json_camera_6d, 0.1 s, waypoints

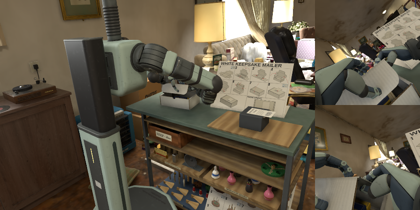R 202 -114 1517, -68 9 73, 49 -68 54, 4, tips 9 26 103, 18 38 104, 4 47 104, -10 54 101. L 145 -115 1495, 62 69 38, -53 72 -45, 56, tips 12 -5 105, 18 -74 105, 4 -74 105, -11 -74 102. Base. Camera 1283, -9 -93 -35
{"right": {"position": [0.202, -0.114, 1.517], "rotation": [-0.548, -0.723, -0.421, 0.488, -0.685, 0.541], "gripper": 0.004, "thumb": [0.009, 0.026, 0.103], "index": [0.018, 0.038, 0.104], "middle": [0.004, 0.047, 0.104], "ring": [-0.010, 0.054, 0.101]}, "left": {"position": [0.145, -0.115, 1.495], "rotation": [0.586, -0.073, -0.807, -0.527, 0.722, -0.449], "gripper": 0.056, "thumb": [0.012, -0.005, 0.105], "index": [0.018, -0.074, 0.105], "middle": [0.004, -0.074, 0.105], "ring": [-0.011, -0.074, 0.102]}, "base": [0.000, 0.000, 0.000]}

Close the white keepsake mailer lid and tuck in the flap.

{"right": {"position": [0.202, -0.114, 1.516], "rotation": [-0.540, -0.732, -0.414, 0.493, -0.675, 0.549], "gripper": 0.000, "thumb": [0.019, 0.055, 0.090], "index": [0.016, 0.021, 0.094], "middle": [0.004, 0.038, 0.099], "ring": [-0.010, 0.054, 0.101]}, "left": {"position": [0.152, -0.112, 1.507], "rotation": [0.587, -0.058, -0.808, -0.508, 0.750, -0.423], "gripper": 0.055, "thumb": [0.009, -0.007, 0.105], "index": [0.018, -0.073, 0.105], "middle": [0.004, -0.074, 0.105], "ring": [-0.011, -0.074, 0.102]}, "base": [0.000, 0.000, 0.000]}
